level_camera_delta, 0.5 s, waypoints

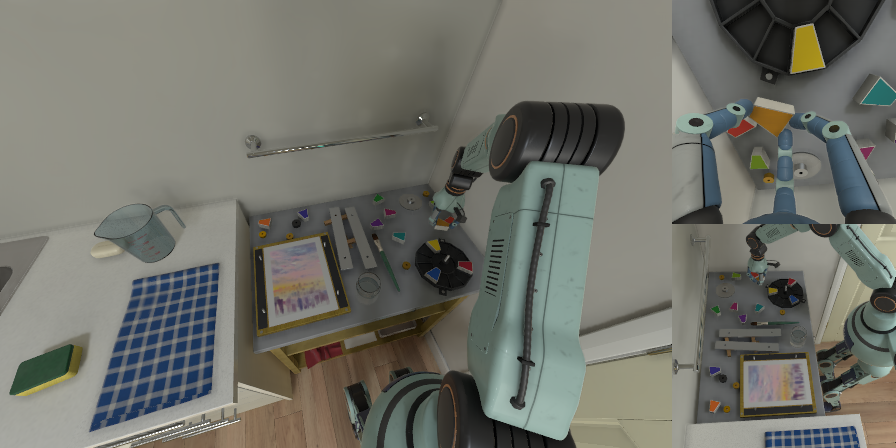R 362 634 530, 0 100 1, -90 0 43, 35, tips 0 -47 147, 12 9 147, -12 9 147. Base. Camera 700, 0 78 63, 100 0 0

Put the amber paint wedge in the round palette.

R511484461502606502485t500509499i498494498m502494498 B500500500
